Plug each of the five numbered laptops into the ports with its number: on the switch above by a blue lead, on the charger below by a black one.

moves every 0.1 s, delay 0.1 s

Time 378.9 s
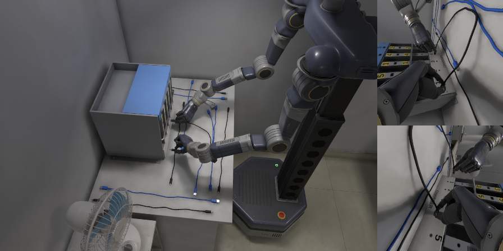C550 R479798507421561508489498401000t517536624i516553626m507544569r490541561l478540555e588731534 L480793456430571507495505400000t515464624i516443626m507456566r490458558l478459553e583733424

R491495504
hold
R491496503
R491497503
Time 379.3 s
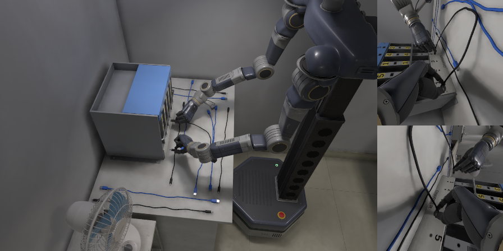C550 R479798507421561508489498401000t517536624i516553626m507544569r490541561l478540555e588731534 L480793456430571507495505400000t515464624i516443626m507456566r490458558l478459553e583733424

R491497504
hold
R491496505
hold
hold
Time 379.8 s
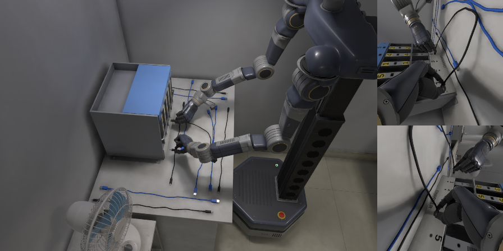C550 R479798507421560508489498401000t517536624i516553626m507544569r490541561l478540555e588731534 L480793456430571507495505400000t515464624i516443626m507456566r490458558l478459553e583733424

hold
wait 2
R495497502
R499498500t499509498
R499498500t499506498i501497498m500500501r500500501l501500501
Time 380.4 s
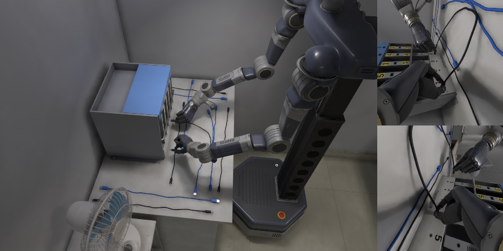C550 R479798507421560508488498401000t517536624i516553626m507544569r490541561l478540555e588731533 L480793456430571507495505400000t515464624i516443626m507456566r490458558l478459553e583733424

R499498500t499499499i500505499m500500504r500500502l500500502
Rt499495500i499510500m500500505
Rt498494500i498510500r500500502l500500502
Rt498494500r500500502
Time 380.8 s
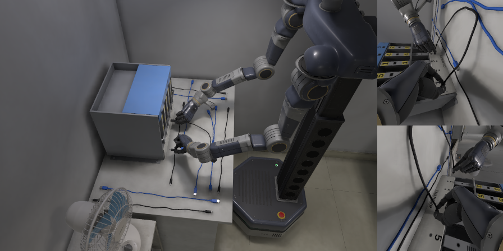C550 R478798507420560509488498401004t516533624i516560625m507544573r490541563l478540557e589731533 L479793456430572507495505400000t515464624i516443626m507456566r490458558l478459553e583733424

Rt499497500
Rt500499500i500501500l500500501
R502498500t500501500r500499501
R504494499l500499501
